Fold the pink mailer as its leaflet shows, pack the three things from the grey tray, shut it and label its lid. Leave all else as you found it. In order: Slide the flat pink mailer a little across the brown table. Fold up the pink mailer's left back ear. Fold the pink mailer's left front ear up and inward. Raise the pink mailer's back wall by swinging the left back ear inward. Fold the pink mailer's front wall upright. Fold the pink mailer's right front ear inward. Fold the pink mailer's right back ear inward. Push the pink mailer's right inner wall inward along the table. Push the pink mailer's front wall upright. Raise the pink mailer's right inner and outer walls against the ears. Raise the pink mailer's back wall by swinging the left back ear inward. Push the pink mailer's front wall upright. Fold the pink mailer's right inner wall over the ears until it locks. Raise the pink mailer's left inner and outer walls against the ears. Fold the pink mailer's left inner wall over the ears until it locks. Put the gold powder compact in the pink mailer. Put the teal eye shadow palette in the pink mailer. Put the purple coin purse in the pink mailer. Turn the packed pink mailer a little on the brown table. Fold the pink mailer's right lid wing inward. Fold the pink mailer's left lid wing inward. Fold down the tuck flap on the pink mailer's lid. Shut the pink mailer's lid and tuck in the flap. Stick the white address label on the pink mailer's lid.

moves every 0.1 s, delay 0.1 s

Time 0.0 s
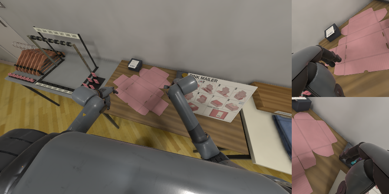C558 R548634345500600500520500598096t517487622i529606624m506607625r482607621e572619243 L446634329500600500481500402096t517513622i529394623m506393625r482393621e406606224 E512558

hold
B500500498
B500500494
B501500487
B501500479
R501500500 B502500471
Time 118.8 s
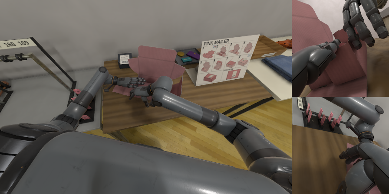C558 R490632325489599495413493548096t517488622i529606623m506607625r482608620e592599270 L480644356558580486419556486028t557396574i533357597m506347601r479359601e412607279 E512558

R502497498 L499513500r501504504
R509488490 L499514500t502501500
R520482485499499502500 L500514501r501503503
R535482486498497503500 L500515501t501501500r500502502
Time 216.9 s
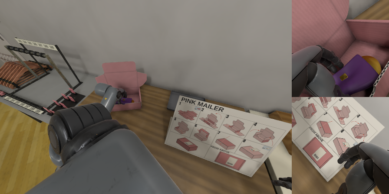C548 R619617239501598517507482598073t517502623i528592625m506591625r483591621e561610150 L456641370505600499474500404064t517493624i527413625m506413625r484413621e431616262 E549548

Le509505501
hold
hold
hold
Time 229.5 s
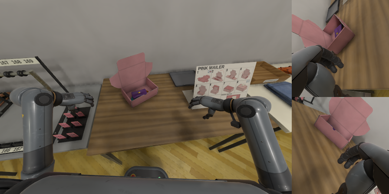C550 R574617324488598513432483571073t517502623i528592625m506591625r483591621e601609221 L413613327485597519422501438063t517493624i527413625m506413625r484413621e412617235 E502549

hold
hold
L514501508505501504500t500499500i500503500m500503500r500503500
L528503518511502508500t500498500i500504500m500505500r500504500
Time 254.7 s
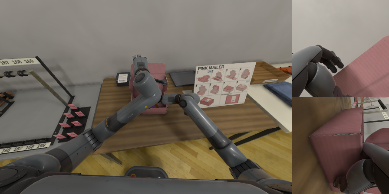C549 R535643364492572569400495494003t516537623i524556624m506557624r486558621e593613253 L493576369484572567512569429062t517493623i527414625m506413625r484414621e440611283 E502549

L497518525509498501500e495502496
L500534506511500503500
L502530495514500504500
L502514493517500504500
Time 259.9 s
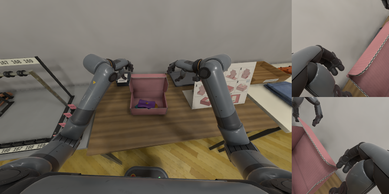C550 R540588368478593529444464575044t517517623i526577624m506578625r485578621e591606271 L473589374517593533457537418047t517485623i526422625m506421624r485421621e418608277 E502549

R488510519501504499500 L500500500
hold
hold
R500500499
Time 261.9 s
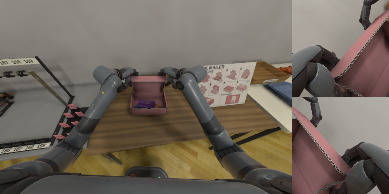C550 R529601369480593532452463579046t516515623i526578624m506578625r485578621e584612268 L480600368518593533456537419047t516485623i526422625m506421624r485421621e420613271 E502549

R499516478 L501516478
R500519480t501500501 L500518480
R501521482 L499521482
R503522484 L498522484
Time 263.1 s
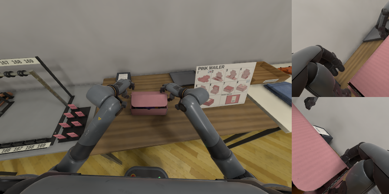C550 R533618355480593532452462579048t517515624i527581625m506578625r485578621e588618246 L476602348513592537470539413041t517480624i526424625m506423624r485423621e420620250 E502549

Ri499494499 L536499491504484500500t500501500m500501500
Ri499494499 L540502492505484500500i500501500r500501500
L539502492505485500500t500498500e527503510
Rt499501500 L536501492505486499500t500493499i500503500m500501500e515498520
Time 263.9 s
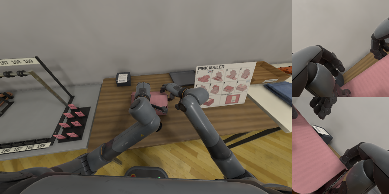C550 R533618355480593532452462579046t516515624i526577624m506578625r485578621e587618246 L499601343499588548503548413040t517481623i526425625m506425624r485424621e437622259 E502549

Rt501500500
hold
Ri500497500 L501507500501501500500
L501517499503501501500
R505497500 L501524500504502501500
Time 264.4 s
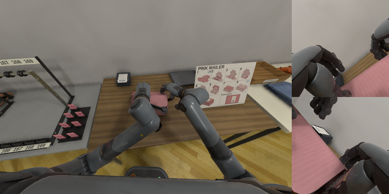C550 R533618355480593532452462579046t517515624i526577624m506578625r485578621e587618246 L500602343499587549502549413041t517482623i526424625m506425624r485424621e436622258 E502549

R514490501t500501499 L501526505504501500500
R521484501i500501500 L500526507504500500500
R524482501i500503501 L500526506506500500500
R519485501t500499500i500503500 L500520503506501500500
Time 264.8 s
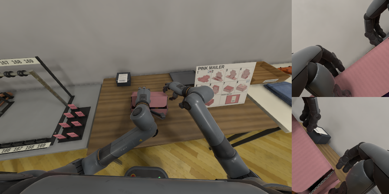C549 R538615355480593532452463579044t517516623i526575624m506578625r485578621e591616246 L500612344499584554501554416041t517482623i526424625m506425624r485424621e431623254 E502549

Ri500502500 L500511501
L500504501501500499500
Lm500499500
hold
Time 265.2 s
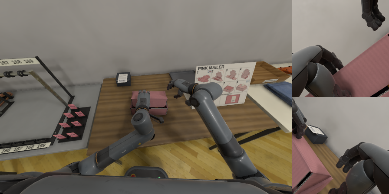C549 R543611355480593532452463579047t517515623i526578625m506578625r485578621e594614247 L500617345500581558500558419042t517483623i526424625m506424624r485424621e428622251 E502549

L500502501498500500500
R500500500 L500505500496500500500e500500503
L500508499494500500500
L500509499493501500500m500501500
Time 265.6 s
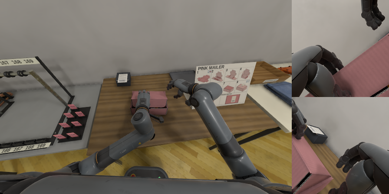C549 R543611355480593532452463579047t517515623i526578625m506578625r485578621e593614247 L500618345500583556501556417043t517483623i526424625m506423624r485424621e428622252 E502549

L499507499490500500500t501502501i500498501m500498501r500497500
L499504498486500501500m500497501
L500502496484500501500t501505500i501495500m500494500r500495500
L500502495483500500500t500503500i500495500m500495500
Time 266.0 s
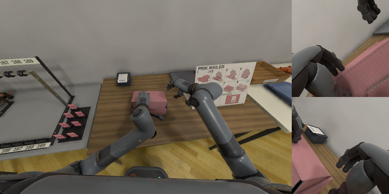C550 R543611355480593532452463579047t517515623i526578625m506578625r485578621e593614247 L500621344500590544500544410047t517485624i526422625m506421625r485422621e431623253 E502549

L500503493485500500500t499504499i501495499m500495499r500496500
L500506492490500500500t499503500i500495500m500496500r500496500
L500510491493499500500t500505500i501495500m500496500r500495500
L500512491495499500500t500504500i500496500m500498500
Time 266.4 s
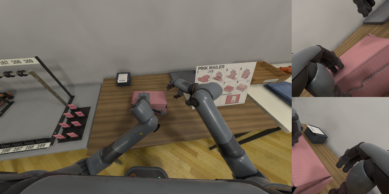C550 R543611355480593532452463579047t517515623i526578625m506578625r485578621e593614246 L500622340500597525500525403059t517489624i527415625m506413624r484417621e437623254 E502549

L500514492496500500500t500504500i500497500m500498500r500496500
L500516493496500500500i500500499
L500513495i500501500m500501500
L500506498m500503500
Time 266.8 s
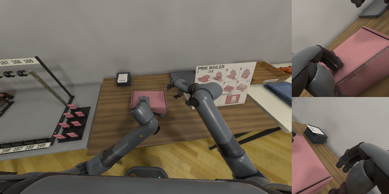C550 R543611355480593532452463579047t517515623i526578625m506578625r485578621e593614247 L500628336500598518500518402068t517494624i527411625m506408625r484413621e437624251 E502549

Lm500504500
Lm500506500
Lm500507500
Li500501500m500507500
Lm500507500
L500496500t500498500i500503500r500501500e495497511
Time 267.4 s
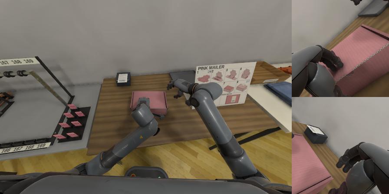C550 R543611355480593532452463579047t517515623i526578625m506578625r485578621e593614247 L500629336500598519500519402068t517494624i527411625m506409624r484412621e437624250 E502549

L500482500t500494500i500504500m500502500e493494522
L498470504499503500500t501485499i499509500m500503500r500503500e496493524
Re497502500 L496467509500507500500t502473497i499515499m500506500e497494520
L493473515502512499500t500501500i500501500m500502501
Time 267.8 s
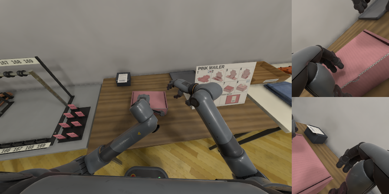C550 R543611355480593532452463579047t517515623i526578625m506578625r485578621e593614246 L500621337501598517497517402053t517485624i527418625m506413624r484414621e435622257 E502549

L490483521503516498500t499508500i500497500m500503500r500503500
L488490525503518498500t499512501i500496500m500503500r500505500
L488491526503519498500
R498501503499498499500t500502500i500499500m500499500r500498500 L489490525503519498500t500498500i500503500m500504500r500504500
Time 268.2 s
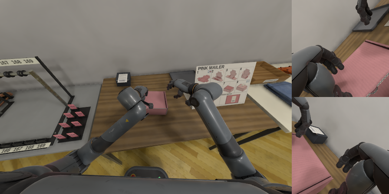C550 R543611355480593532452463579047t517515623i526578625m506578625r485578621e593615246 L496614346507598520474521406052t517487624i527419624m506418624r484418621e429620262 E502549

R495503507497493497500t500509500i500496500m500497500 L489491524503518498500t500494500i500503500m500501500r500503500
R492504510495490495500t500505500i500495500m500495500r500495500 L488491526504518498500t500498500i500502500m500502500
R490504511495488494500t500504500i500497500m500498500 L486492528504519497500t500496500i500502500r500503500
R490504511495488494500t501512498i499493499m500495499r500495500 L481493530505518497500t501488498i499507499m500505499r500504500
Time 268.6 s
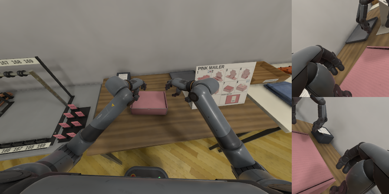C550 R540612358482595525442469575037t517520623i526574625m506575625r485575621e594612253 L491610357515596522450527418046t517484624i526422624m506421624r485421621e420615267 E502549

R491504510496489494500t500502500i500497500m500496500 L475494533506517496500t500497500i500504500m500504500
R491504510496489495500t500502500i500496500m500495500r500495500 L468497535507514495500t500498500i500504500m500504500r500504500
R491504510495489495500t499499501i500498500m500496500 L461501535509508493500t500501501i500500501m500500501r500503500
R490504511495488494500t500507499i500496499m500499499r500495500 L456506532510501492500t501489498i500505499m500502499r500504500
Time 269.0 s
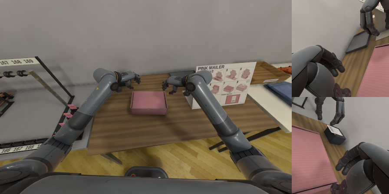C550 R536614362487598516427480566029t517525623i526570624m506570625r485570621e596607264 L480608371527593527434538435036t517479623i526427624m506425624r485426621e411608272 E502549

R490504511495488494500t500500501i500499500m500498500r500498500 L454511528511495492500t500499500i500501500m500502500r500501500e495505485
R490504510495489495500t500503500i500497500m500496500r500495500 L453514524511490492500t500498500i500504500m500505500r500504500
R490504510496489495500t500502501i500498501 L453517522510487492500
R490504510496489494500t500504500i500497500m500496500r500495500 L456516520509486492500t500498500i500504500m500504500r500504500
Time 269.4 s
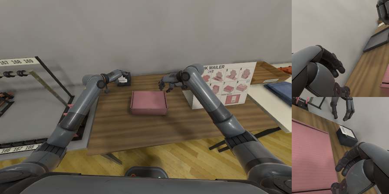C550 R532616366493600506416491553023t517527624i525567624m506567624r486566621e593601276 L460612384534583543446555437030t517475623i526430624m506428624r485429621e408608267 E502549

R490504510495489494500t500504500i500497500m500496500r500496500 L460515518508487492500t500500501i500501500m500502500r500503500
R492503508496491496500t500504500i500496500m500496500 L470512513506490494500t500492498i500504499m500502499
Rm500496500 L486506506t499500500i500501500m500501500
Rt500501500m500499500 Lt500495499i500503500m500501500
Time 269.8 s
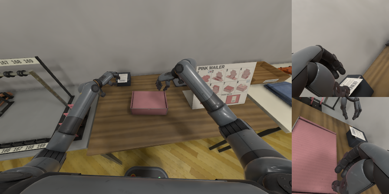C550 R529618370500600500409500541014t517532624i525563624m506562624r486561621e589595285 L446617391534575557462566435023t517471623i525433624m506431624r486433621e409611262 E502549

Rt501507498i500497499m500498500 Lt501489498i500506499m500503500
Rt500501500i500499500m500499500 Lt500501500i500499500m500499500
Rt500503499i500499500 L500500500t500495499i500503500m500502500
Rt500506498i500497499m500499499 L500502501501500500500t499508502i500497501m500500501
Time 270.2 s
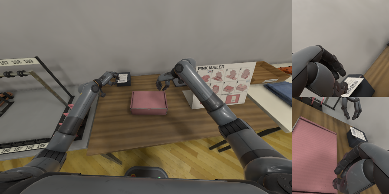C550 R529618370500600500409500541008t517536623i525561624m506560624r486561621e588595286 L445617391534575557462566435016t517466622i525436624m506433624r486433621e409611262 E502549

Rt500498500i500499500m500500501 L502510503506501497500
L504520505511501494500e503503498
Rm500501501 L502526507513500492500e510506500
L502525509512500492500i500499500e522511505
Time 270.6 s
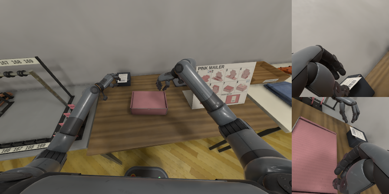C550 R529618370500600500409500541008t517535623i525560624m506560625r486561621e589595286 L447623393539566564466575444022t516472624i525434625m506433625r486433621e409612261 E502549

L505519513510500494500e530510512
L510513516508500496500
L512506518
L511502518
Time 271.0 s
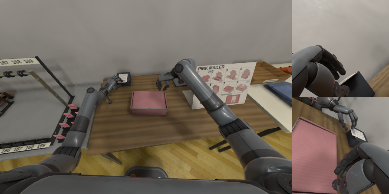C550 R529618370500600500409500541010t517534623i525560624m506561625r486561621e589595286 L449630399543553573473585455023t516473624i525434625m506433625r486433621e420616266 E502549

L505499512
L501500504
hold
L500500499t500496500i500502500m500503500r500502500
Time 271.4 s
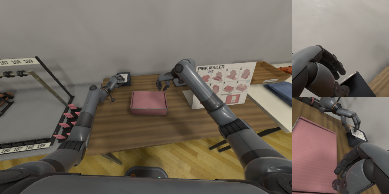C550 R529618370500600500409500541010t517534623i525560624m506561625r486561621e589595286 L452630403543553573473585455023t516473624i525433625m506433625r486433621e424614271 E502549

Lt500494500i500504500m500506500r500504500
Li500504500r500504500
Lt500495500i500505500m500506500r500504500
Lt500495500i500505500m500506500r500504500
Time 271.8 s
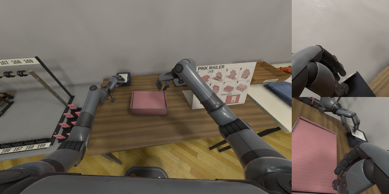C550 R529618370500600500409500541010t517534623i525560624m506561625r486561621e589595286 L452630403543553573473585455013t516468624i525437625m506438625r486436621e424614271 E502549

Lt500495500i500505500m500506500r500504500
Lt500495500i500505500m500506500r500504500
Lt500495500i500505500m500506500r500504500
Lt500494500i500505500m500501499r500504500
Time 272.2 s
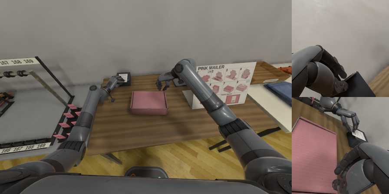C550 R529618370500600500409500541010t517534623i525560624m506561625r486561621e589595286 L452630403543553573473585455003t516463624i524443625m506444626r486441621e424614271 E502549

Lt501497499i500503500m500503499r500505500
Lt502485494i499507497m500507496r501508500
Lt504473488i499514493m500511495
Lt505465481i498519490m500513493
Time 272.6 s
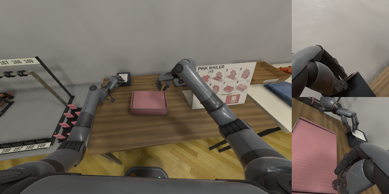C550 R529618370500600500409500541010t517534623i525560624m506561625r486561621e589595286 L452629403543553573473585455000t516461624i524444625m506445625r487448621e424614271 E502549

Lt505468483r500505498
R500500501 Lt505470484m500513493r500506497
Lt505471485i498520491
hold
Lr500504498
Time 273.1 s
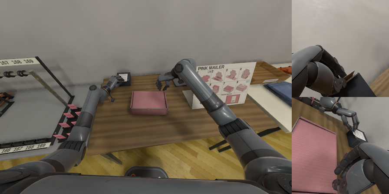C550 R529618370500600500409500541010t517534623i525560624m506561625r486561621e589595286 L452629404543552573473585455000t516458622i524444624m506445625r487450621e424614271 E502549

Le490497500
Le482493501
Le480491502
L499504499e482491502
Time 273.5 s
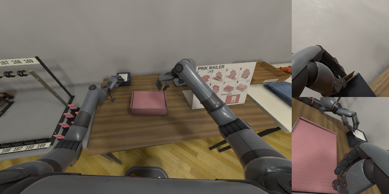C550 R529618370500600500409500541010t517534623i525560624m506561625r486561621e589595286 L452629404544552573473585455000t516458623i524444625m506446625r487450621e421613271 E502549

L498496498e481491499
L497485496e478491496
L494470490e469487490
L493459484500500500500e460480487
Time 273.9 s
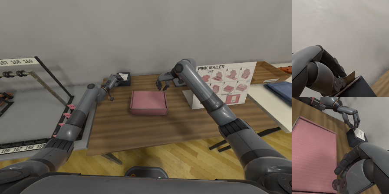C550 R529618370500600500409500541010t517534623i525560624m506561625r486561621e588595285 L451624402543553573473585455000t516456622i524446624m506446625r487453619e413609270 E502549

L503457482500496499500
L518463482500492496500
L533476485501488494500t505473486e467455510
L541491488500485494500e491474518
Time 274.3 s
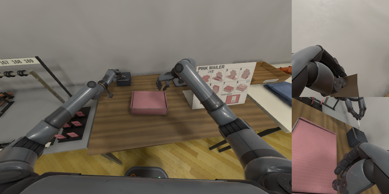C550 R529617370500600500409500541010t517534623i525560624m506561625r486561621e589595286 L455608395540551576479586453000t516456622i524446624m506446625r487454619e394596267 E502549

L546499487499485494500
L548501483499487493500
L547501477499492493500
L544500471499497494500e519525496
